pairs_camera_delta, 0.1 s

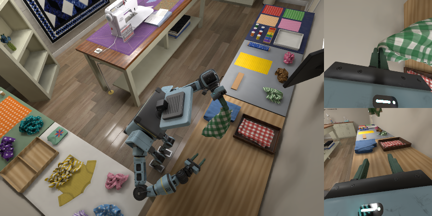R 287 369 1357, 71 -52 48, 70 43 -57, 54. L 376 -1 1068, 42 88 -22, -5 26 96, 3. Base. Camera 1576, -8 -56 -82

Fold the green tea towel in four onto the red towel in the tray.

R: position x=+9 y=+0 z=-2 rotation rx=-2.7 ry=-0.4 rz=-4.3 | L: position x=-6 y=+8 z=+13 rotation rx=+3.9 ry=+2.4 rz=+7.1 grip=+1
